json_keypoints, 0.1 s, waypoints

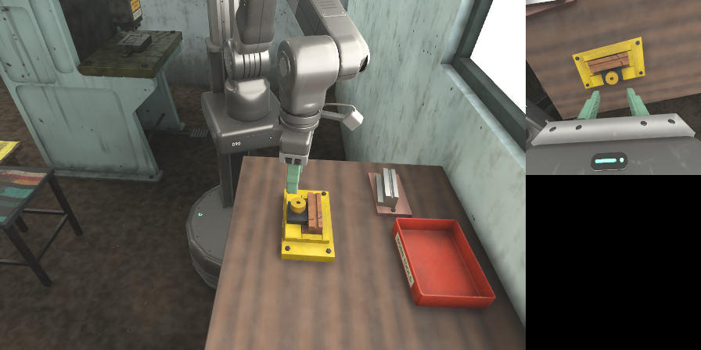R 585 -52 137, 0 0 -100, 86 -51 0, 50. Camera 1046 -267 568, -73 24 -65, 31 95 0
{"arm": {"points": [585.3, -52.2, 257.3, 555.4, -34.8, 137.3, 615.2, -70.2, 137.4]}}

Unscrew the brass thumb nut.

{"arm": {"points": [585.1, -52.3, 253.4, 555.6, -34.1, 133.4, 614.5, -71.1, 133.4]}}
